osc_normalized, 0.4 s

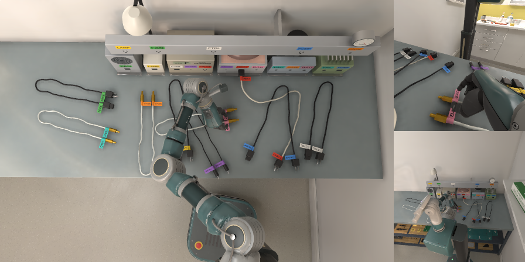R 140 -548 889, -52 -12 -85, -25 97 1, 17, tips 15 24 125, 15 69 125, 7 43 74, -10 40 66, -21 39 60. Base. Camera 224 -318 2125, 2 -13 -99, -98 -18 0

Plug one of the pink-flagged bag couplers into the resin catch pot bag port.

[-0.150, -0.037, -0.231, 0.096, -0.002, -0.003, 0.63, 0.000, 0.000, 0.000, 0.000, 0.000, 0.000, 0.000, 0.000, 0.000, 0.000, 0.000, 0.000, 0.000, 0.000, 0.000, 0.000, 0.000, 0.000]
